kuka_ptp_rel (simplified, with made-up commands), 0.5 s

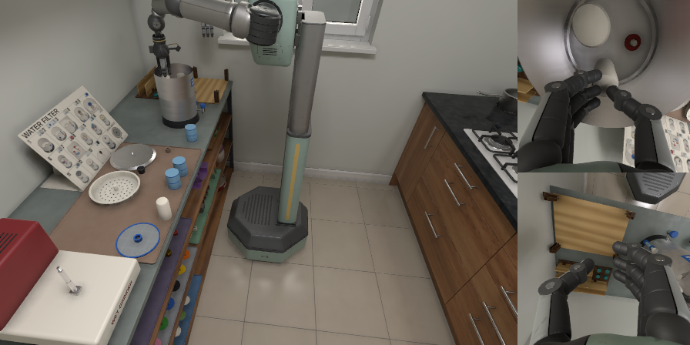R joints 141 66 -136 117 -84 17 27, 436 -404 1222, 1 -1 -100, -28 96 -1, 25, tips 0 -23 145, 23 21 147, 0 21 146, -23 20 146. L joints 98 -15 -114 49 -75 22 85, 592 -91 1107, 0 1 -100, -33 94 1, 6, tips 0 13 144, 23 -12 147, 0 -11 146, -23 -11 147. Torso joints 924. Base. Camera -24 1314 1723, 6 -75 -66, -99 -11 3

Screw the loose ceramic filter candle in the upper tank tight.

R: PTP_REL {A1 -0.17, A2 -0.22, A3 -0.02, A4 -0.39, A5 0.11, A6 0.11, A7 -0.21}
L: PTP_REL {A1 4.41, A2 -1.02, A3 -9.70, A4 4.78, A5 9.37, A6 8.11, A7 -36.23}
L: GRIP(7.6)
